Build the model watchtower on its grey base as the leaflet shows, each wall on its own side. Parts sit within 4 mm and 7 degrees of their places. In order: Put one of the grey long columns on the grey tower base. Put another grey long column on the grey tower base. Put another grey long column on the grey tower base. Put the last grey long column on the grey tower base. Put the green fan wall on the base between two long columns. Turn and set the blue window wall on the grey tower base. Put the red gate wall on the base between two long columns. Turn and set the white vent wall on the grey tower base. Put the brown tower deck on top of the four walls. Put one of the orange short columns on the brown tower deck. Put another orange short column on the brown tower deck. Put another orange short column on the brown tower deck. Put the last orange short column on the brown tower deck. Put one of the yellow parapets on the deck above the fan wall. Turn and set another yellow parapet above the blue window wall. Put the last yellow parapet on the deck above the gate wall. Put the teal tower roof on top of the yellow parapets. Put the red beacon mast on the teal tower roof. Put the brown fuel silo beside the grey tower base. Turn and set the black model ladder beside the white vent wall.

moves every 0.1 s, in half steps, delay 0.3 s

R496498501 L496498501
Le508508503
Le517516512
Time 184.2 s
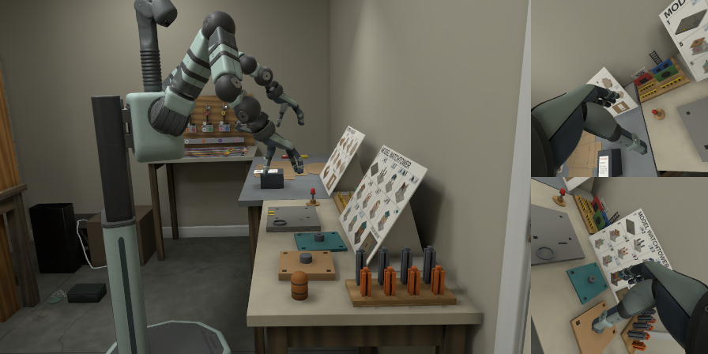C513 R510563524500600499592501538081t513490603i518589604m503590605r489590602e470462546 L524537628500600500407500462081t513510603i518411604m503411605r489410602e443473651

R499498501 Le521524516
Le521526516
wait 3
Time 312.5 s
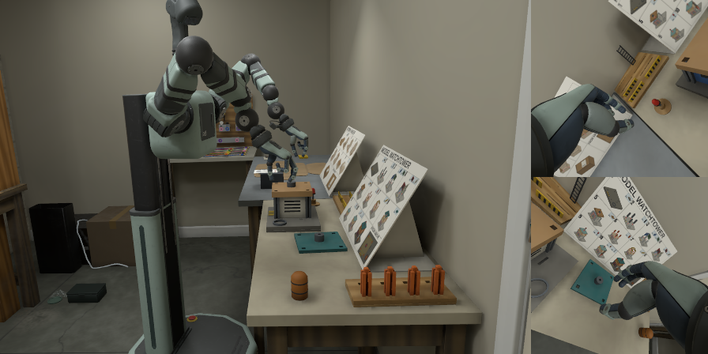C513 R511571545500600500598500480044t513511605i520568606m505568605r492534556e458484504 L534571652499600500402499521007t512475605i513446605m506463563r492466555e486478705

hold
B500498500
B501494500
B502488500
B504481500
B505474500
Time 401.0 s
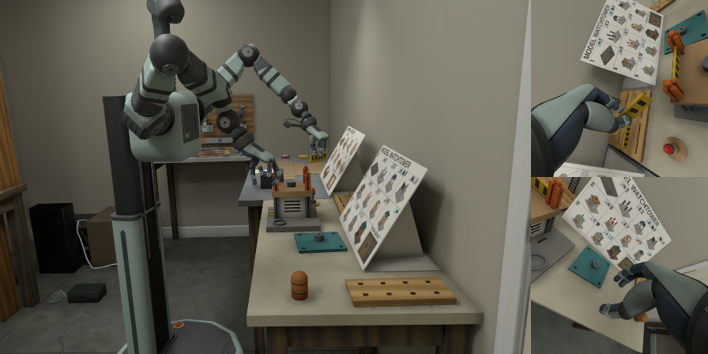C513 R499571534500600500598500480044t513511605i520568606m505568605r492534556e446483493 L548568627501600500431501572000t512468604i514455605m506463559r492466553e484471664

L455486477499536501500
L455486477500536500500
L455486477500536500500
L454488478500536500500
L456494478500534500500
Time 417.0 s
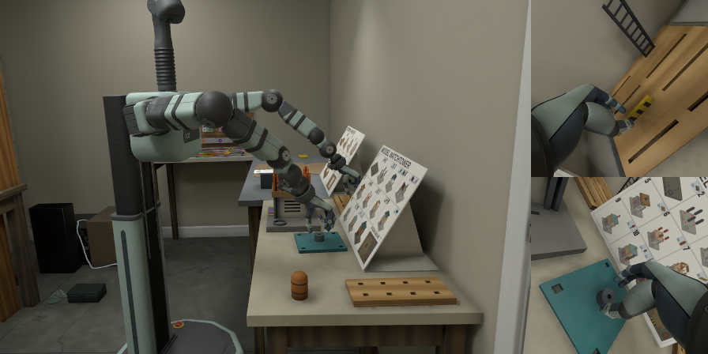C513 R538610536500600500595500532042t513512605i520567606m505566605r492534555e469516500 L586612642500600500400500503007t512475605i513447605m506463562r492466555e506518652

hold
Lt500496500i500503500
Lt500494500i500504500
Li500504500
Lt500495500i501505500
Lt500495500i501505500
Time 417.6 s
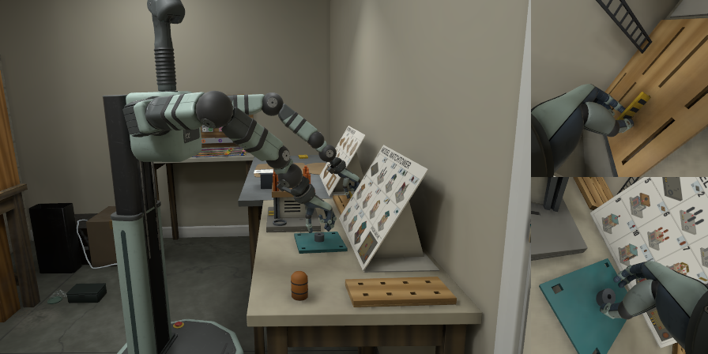C513 R538610536500600500595500532042t513512605i520567606m505566605r492534555e469516500 L586614642500600500400500503004t513473605i513448605m506463562r492466555e506520652

Lt500495500i501505500
Lt500498499i500502499
Lt500497498i500503498m500500499r500500499
L497488500m500500498r500500498
L497466500
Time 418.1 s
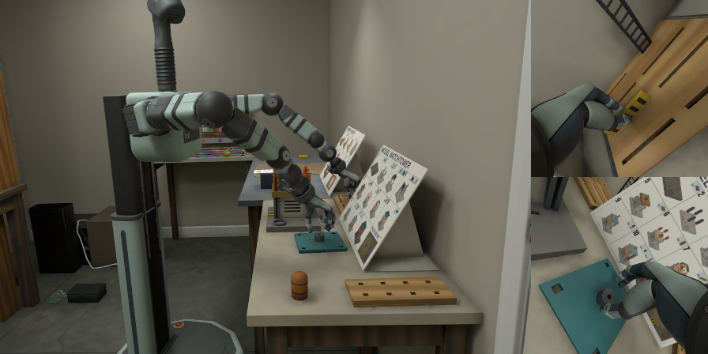C513 R538610536500600500595500532042t513512605i520567606m505566605r492534555e469516500 L586614642500600500400500503000t513467605i514453606m506463562r492466555e506520652

L499440501m500500498
L497416500
L494400500
L492392497
L479396490
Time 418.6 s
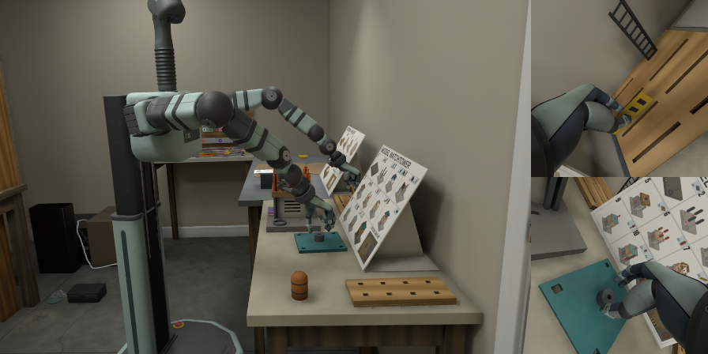C513 R538610536500600500595500532042t513512605i520567606m505566605r492534555e469516500 L586602642500600500400500503000t512467604i514454605m506463560r492466553e505510653

L459404478e469420505
L438422468500498500500
L421444459
L410462453500498500500
L406470452
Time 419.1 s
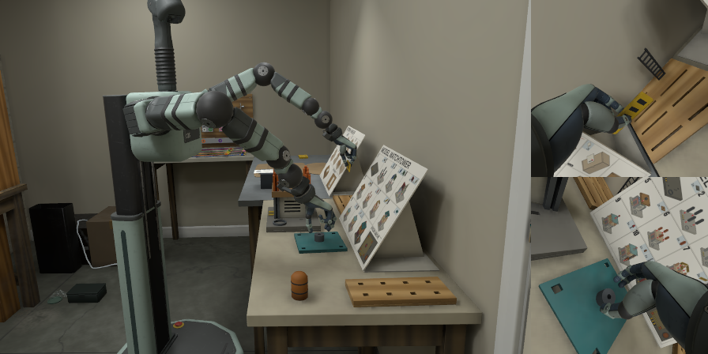C513 R538610536500600500595500532042t513512605i520567606m505566605r492534555e469516500 L580578638500600500400500503000t512467604i514454605m506463559r492466553e499491655

L405476450500498500500
L406478449
L406476449500498500500
L405476450
L405476450501498501500
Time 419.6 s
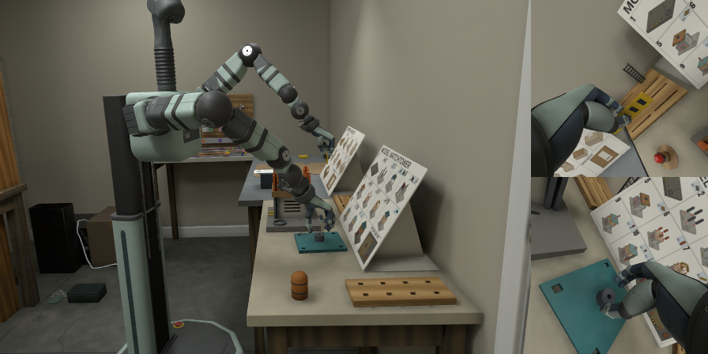C513 R538610536500600500595500532042t513512605i520567606m505566605r492534555e469516500 L555569625501600500400501501000t512467604i514454605m506463559r492466553e487473652

L405476450500498503500
L405478450499498501500
R499500501 L407480451
L410492453500498500500
L417512458500496500500e471498450
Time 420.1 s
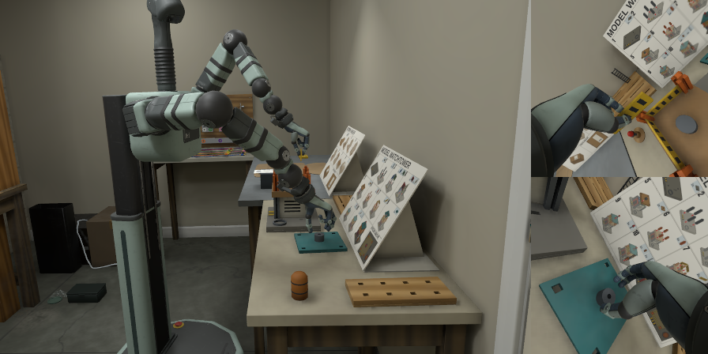C513 R538610536500600500595500532042t513512605i520567606m505566605r492534555e469516500 L530562611501600500400501499000t512467604i514454605m506463559r492466553e474461643

R499498501 L440526469e505512465
L468534484e527520476
L487530496499500501500
hold
hold
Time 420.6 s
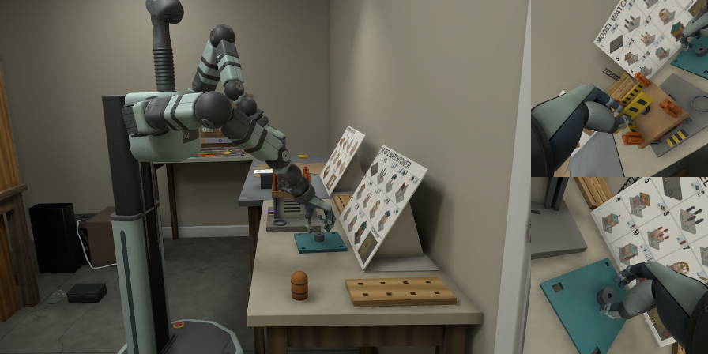C513 R538610536500600501595500532042t513512605i520567606m505566605r492534555e469516500 L509564600501600500400501497000t512467604i514454605m506463559r492466553e464459631

hold
hold
hold
hold
hold
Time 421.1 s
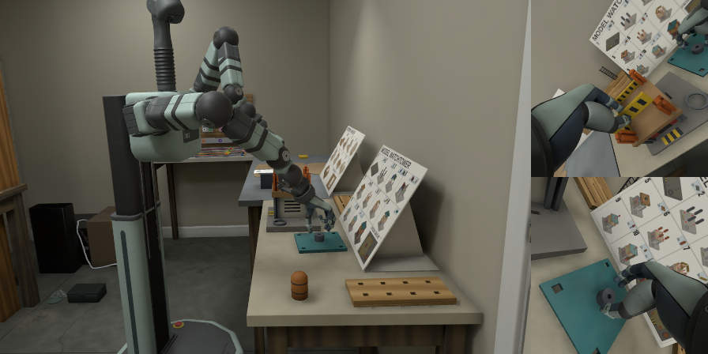C513 R538610536500600500595500532042t513512605i520567606m505566605r492534555e469516500 L509567599501600499400501497000t512467604i514454605m506463559r492466553e467461629

hold
Lt501497500i500502500r500499499
hold
hold
hold
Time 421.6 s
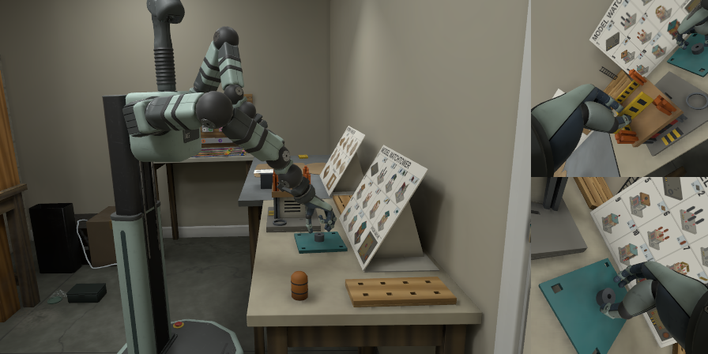C513 R538610536500600500595500532042t513512605i520567606m505566605r492534555e469516500 L509567599500600499400500497000t512467604i514453605m506463559r492466553e467461629

L500500503
hold
hold
hold
hold
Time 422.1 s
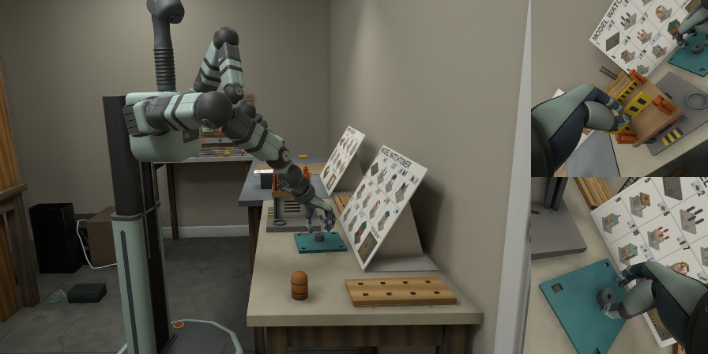C513 R538610536500600500595500532042t513512605i520567606m505566605r492534555e469516500 L509568600500600499400500497000t513467605i513453606m506463559r492465552e467461629

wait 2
L496500504499502496500
L494502506500502492500
L494502506502502490500
L493502504499502490500e507508490
L494502503499502490500e514510495
L496502504500502492500
hold
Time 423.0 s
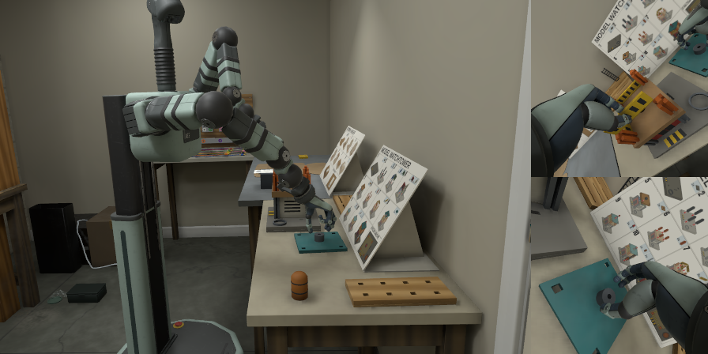C513 R538610536500600500595500532042t513512605i520567606m505566605r492534555e469516500 L509568600505600500400505498000t513467605i513453606m506463559r492465552e466461626

hold
hold
L497500503
hold
hold
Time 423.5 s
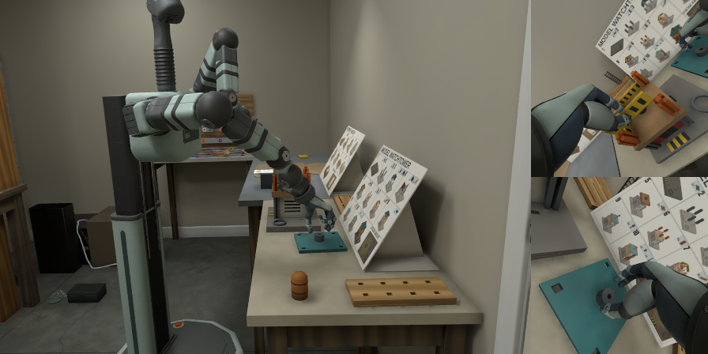C513 R538610536500600500595500532042t513512605i520567606m505566605r492534555e469516500 L508568600511599499401511500000t513467605i513453606m506463559r492465552e467462624

L497506503e520510503
L497512503e530516502
L500512503e528516500
L500512503e524516499
L499512501e517516495
L497510500e511512492
L496506501
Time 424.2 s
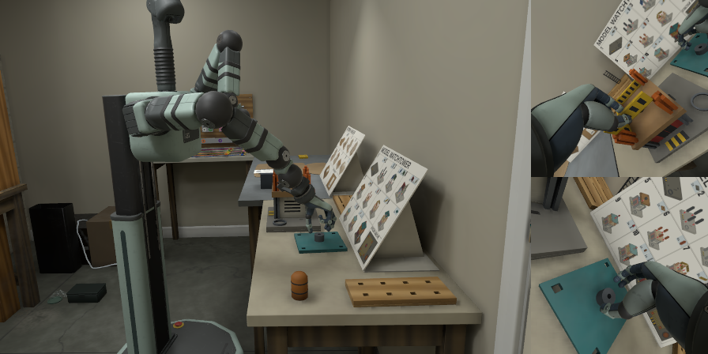C513 R538610536500600500595500532042t513512605i520567606m505566605r492534555e469516500 L508571601511599499401511500000t513467605i513453606m506463559r492465552e472465624

L497502503
hold
hold
L499512501
L499528501
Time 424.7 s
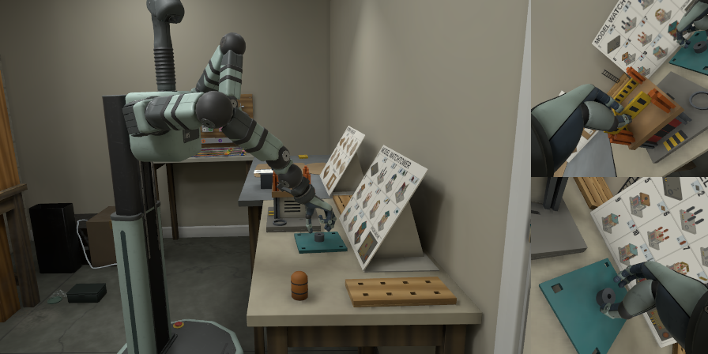C513 R538610536500600500595500532042t513512605i520567606m505566605r492534555e469516500 L508573600511599499401511500000t513467605i513453606m506463559r492465552e473467623

L499540501e533540479
L499544501e544550485
L497540503e540546489
L497528503e528536492
L497516503e523524500
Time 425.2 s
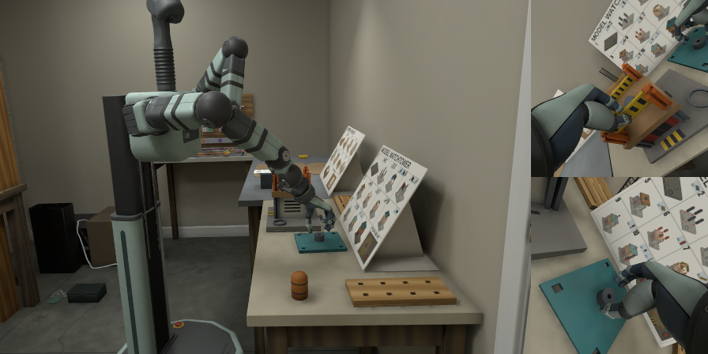C513 R538610536500600500595500532042t513512605i520567606m505566605r492534555e469516500 L508580600511599499401511500000t513467605i513453606m506463559r492465552e479474619

L497508503e520518506
hold
hold
hold
hold
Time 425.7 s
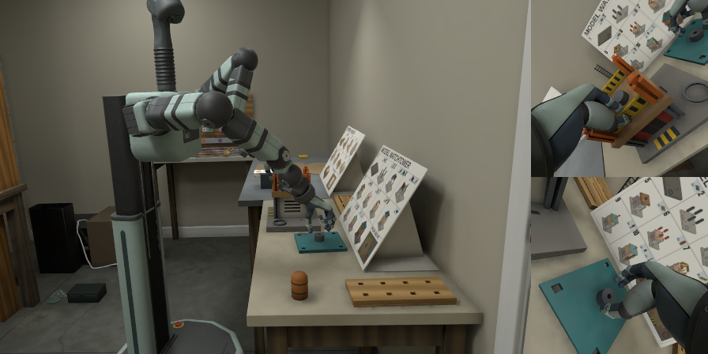C513 R538610536500600500595500532042t513512605i520567606m505566605r492534555e469516500 L508586600511599500401511500000t513467605i513453606m506463559r492465552e484480618

R499508499499504499500 Lt500494498i501507498m500500499
R499520496497506497500 Lt501492497i502509497m500500497r500500498
R499524499 Lt501491497i502510497
R499522501 Lm500500497r500500498
Lr500500498
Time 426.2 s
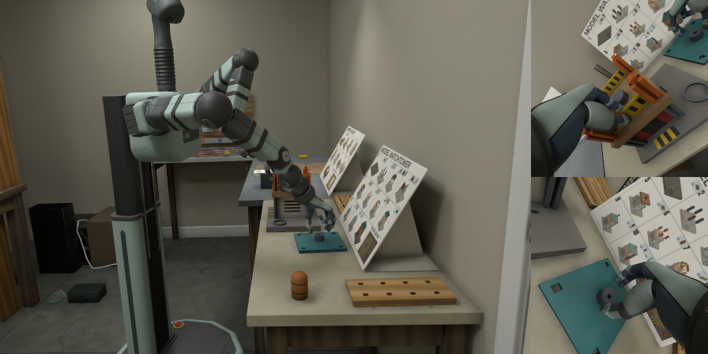C513 R538612536500600500595500530042t513512605i520567606m505566605r492534555e469518500 L508586601511599499401511500000t513466605i514454606m506463559r492465552e484480618

R499502501 Li501509496m500500498r500500498
hold
Rt500504500i500496500m500497500 Lt500496499i500505499
Rt500505500i500495500m500495500 Lt500499500i500500501m500500501r500500501
Ri500494500m500495500 Lt500501500i501500500
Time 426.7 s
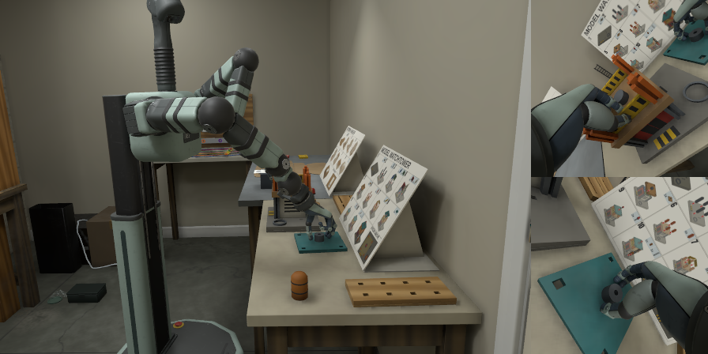C513 R539615535501600499596499529042t513512605i520567606m505566605r492534555e470520501 L508586601511599500401511500000t513466605i514454606m506463555r492465549e484480618

Rt499505500i500494500m500495500 Li501500500
Rt499505500i500494500m500495500 Lt500501499i500499499
Rt500505500i500494500m500495500 Lt500501499i499497499
Ri500494500m500495500 Lt500504500i499491500
Rt500500499i500499500m500495500 Lt500507500i499490497m500500503r500501503
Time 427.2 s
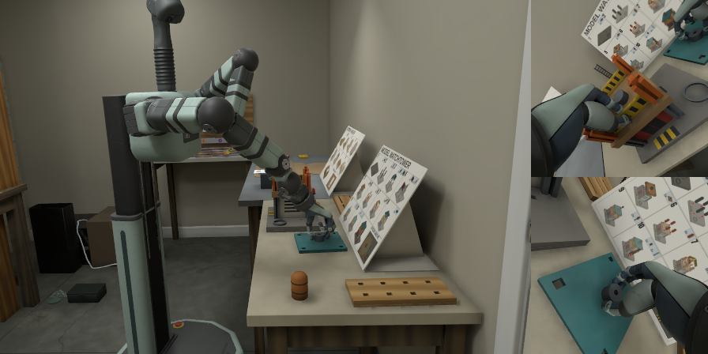C513 R539616535501600499596499529031t513517605i520560606m505561605r492534555e470520501 L508586600511599500401511500000t513468605i514454606m506463555r492465550e484480618

Rt500504499i499497499m500499500 Lt500505500i499494499m500500502r500501504
Rt501509498i499495499m500499499r500500499 Li499499500m500500502r500501504
Rt501511498i499495499m500499499r500500497 Lm500500502r500500503
Rm500498499
R499488501i499494498m500497499r500500498 Lm500500502
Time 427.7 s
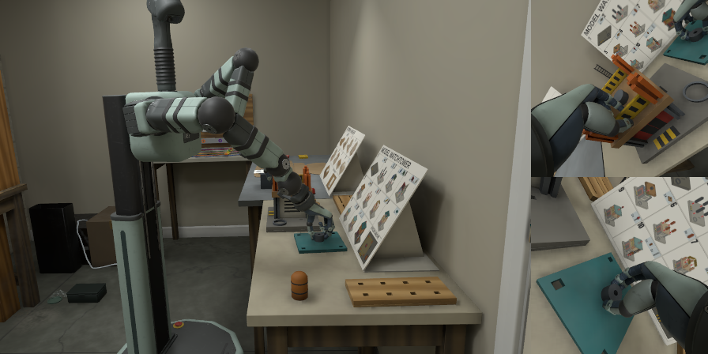C513 R539615535501600499596499529024t513519605i520556606m505555606r492534555e470520501 L508586600511599499401511500007t512474604i513446604m506463558r492466552e484480618

R499466501r500500498 L500496503
R499438501r500500498 L499484504m499500502
R499414501497500500500r500500498 L497468503
R496398504t501510498r500500498 L497448508m500500502
R494390508r500500498e476438493 L503430520500502500500
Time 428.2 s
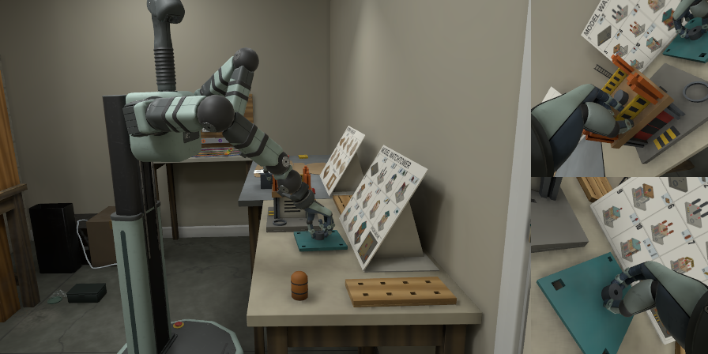C513 R539613535501600499596499529023t512520605i520556606m505556605r492534552e469518500 L508586600511599500401511500007t513475604i513446605m506463560r492466555e484480618

R493392521500502500500r500501498e479444498 L511428540501504501500
R487400541 L519440565501506504500
R481414561 L526462587500508506500
R476430579500502503500r499501499 L528486595500510506500e512514664
R473442590 L528500598500510506500e506536667
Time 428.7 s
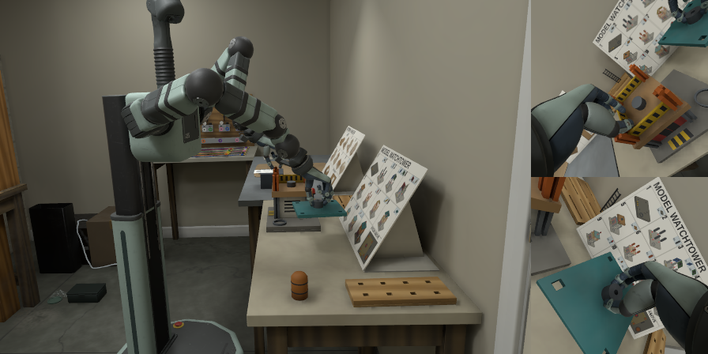C513 R537583538501600499596499528023t512520605i520556606m505556605r492534548e463498499 L510569606510599500401510502007t513475604i513447605m506464562r492466555e479466641

R472450594500502500500 L528504598503510506500e488550668
R469454597501504499500 L527504597503510506500e469564664
R466458597 L527504597501510504500
R469468594501502501500 L524506594501510504500
R472488589501502501500 L521510585501510504500
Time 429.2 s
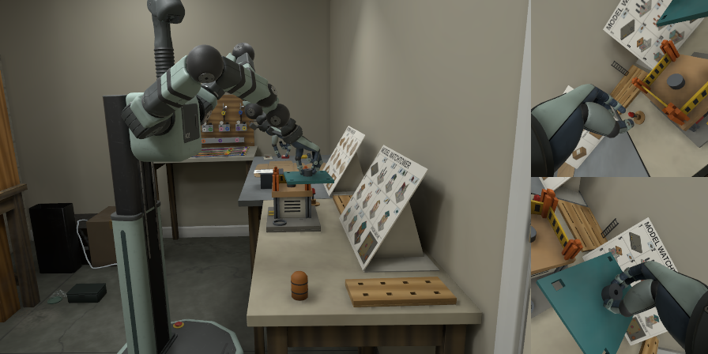C513 R531566561501600499596499527023t512520605i520556606m505556605r491536547e465486511 L518567632504600500401504511007t513475604i513447605m506464562r492466555e476476686

R478508566 L519512565501508504500
R488526534 L513514543503506503500
R494528508 L505512520
L500504503
L497498500
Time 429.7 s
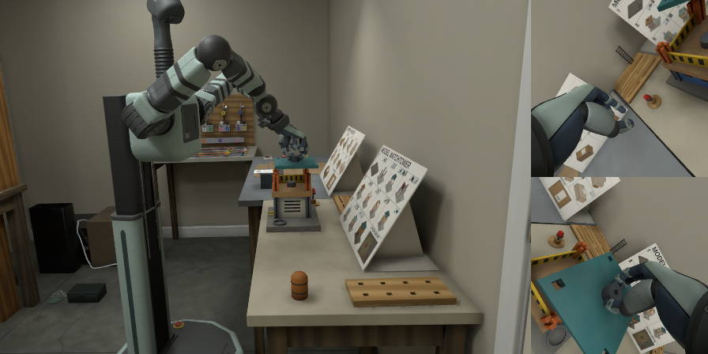C513 R524563584501600500597499525023t512521605i520556606m505556605r491536547e469482526 L524570654500600499402500519007t513475604i513447605m506464562r492466555e464495711

L496498501500500500500
hold
hold
hold
hold
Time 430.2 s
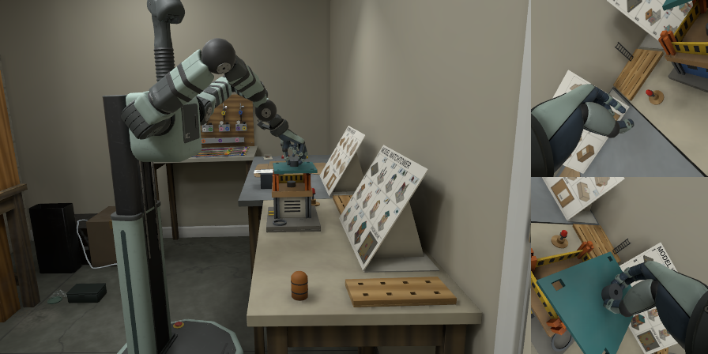C513 R524566584501600500597499525023t512520605i520556606m505556605r491536547e470483527 L525572656500600500402500520007t513475604i513447605m506464562r492466555e463496712

R497500494 L496496493
L496496493
R497498497
hold
L497498500
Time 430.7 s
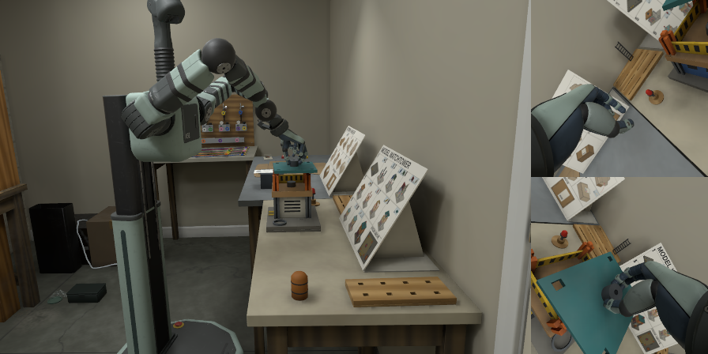C513 R524566584501600500597499525023t512520605i520556606m505556605r491536547e470483526 L525571656500600500402500520007t513475604i513447605m506464562r492466555e463496711

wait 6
R497498500
hold
hold
hold
hold
hold
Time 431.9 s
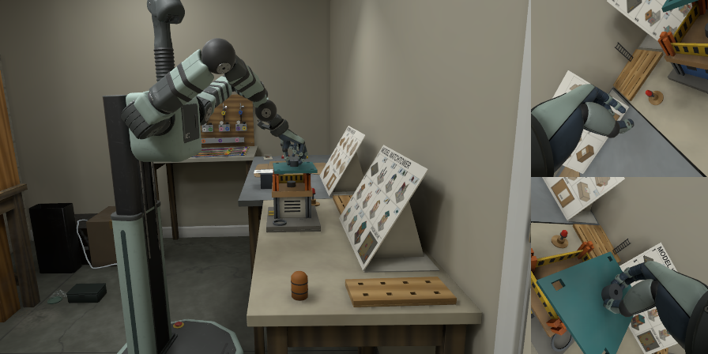C513 R524566584501600500597499525023t512520605i520556606m505556605r491536547e470483526 L525571655500600500402500520007t513475604i513447605m506464562r492466555e463495711

R493498515501504499500e508506514
R491498534
R491500551500504497500
R491502556500506497500
R491504545
R493510527500504500500
R494510511
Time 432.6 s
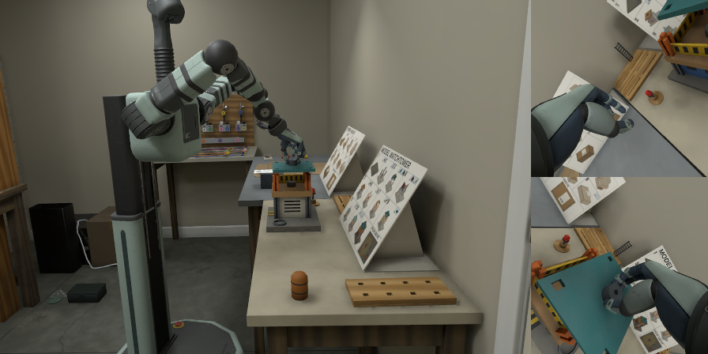C513 R523566590502600501597498523022t512521605i520556606m505556605r491536547e472483532 L525571655500600500402500520007t513475604i513447605m506464562r492466555e463495711

R496508501
R499508499
R499508499
R499508499t502510498m500496498r500501499
R497508500
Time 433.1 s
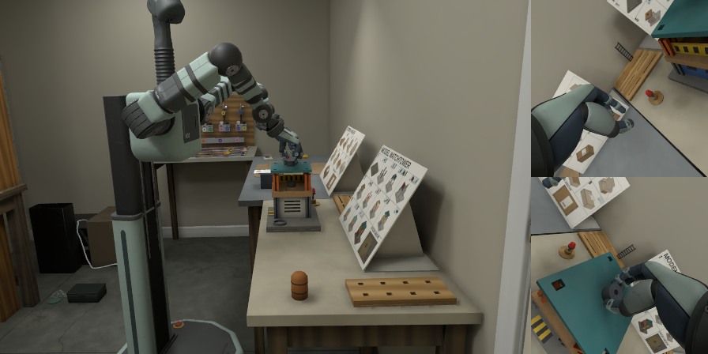C513 R522569598502600501598498520022t512521605i520556606m505556605r491536547e474484541 L525571655500600500402500520007t513475604i513447605m506464562r492466555e464495711

R497510497
R496510496
hold
hold
hold
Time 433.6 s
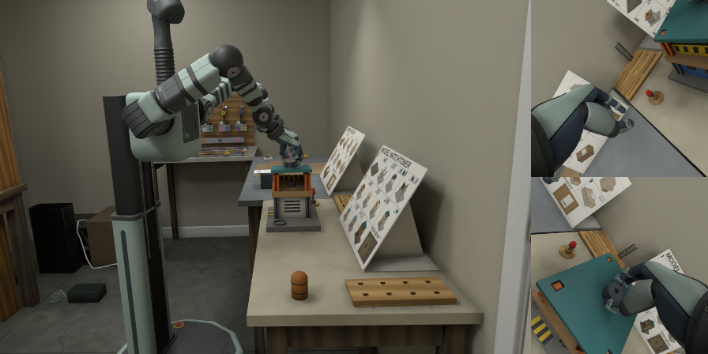C513 R523571598502600501598498520022t513521605i520556606m505554604r491537547e475485541 L524571655500600500402500520007t513475604i513447605m506464562r492466555e464495711

R497490497
R497476494
R502474479504500499500
R503484458509500497500m500498500
R506494446510500499500
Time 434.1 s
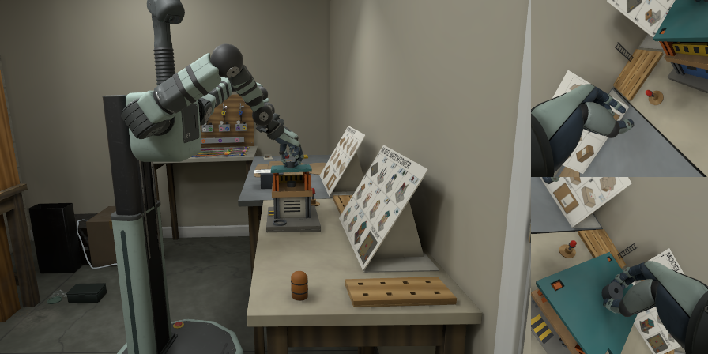C513 R523569598502600501598498520022t513521605i520556606m505554604r491537546e474484540 L525571655500600500402500520007t513475604i513447605m506464562r492466555e464495711

R509498446510500499500e494516433
R509498452508500500500
R505498462506500500500
R502498479504500499500
hold
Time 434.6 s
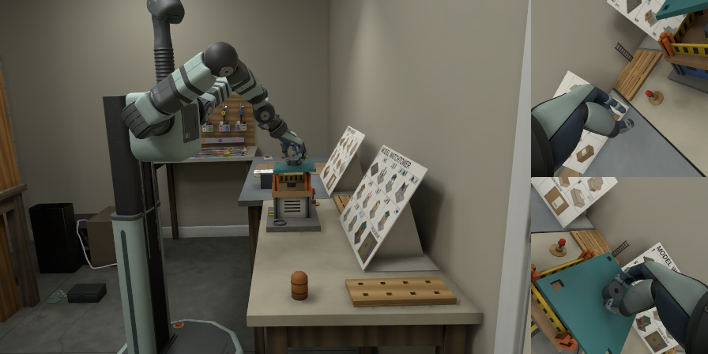C513 R525567587503600508598496519022t513521605i520556606m505555605r491537546e472485527 L525571655500600500402500520007t513475604i513447605m506464562r492466555e464495711

R497498500500500500500
R497498500
hold
hold
hold
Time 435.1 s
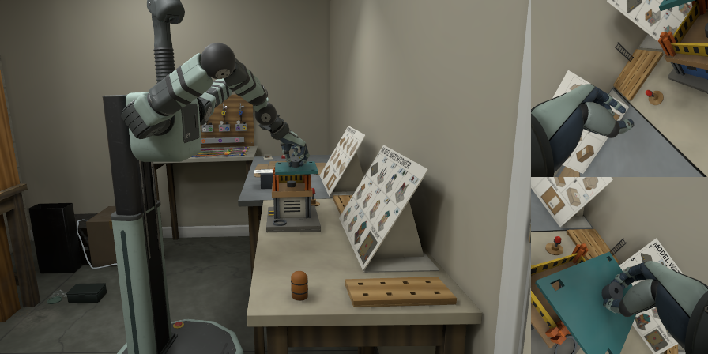C513 R526567583503599510598495519022t513521605i520556606m505555605r491537546e471486521 L525571655500600500402500520007t513475604i513447605m506464562r492466555e463495711

hold
R491498517
R487498535499500499500
R485498551497500500500t500509498
R484498555497500500500
R485502545
R488508531499500499500
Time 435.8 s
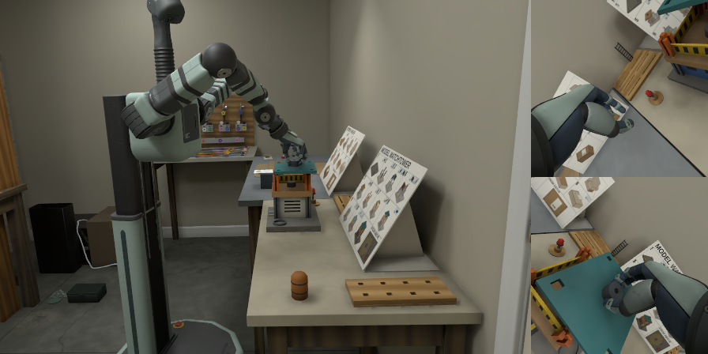C513 R524567588503599510598495519022t513521605i520556606m505555605r491537546e472485528 L525571655500600500402500520007t513475604i513447605m506464562r492466555e463495711

R493506513
hold
hold
hold
hold
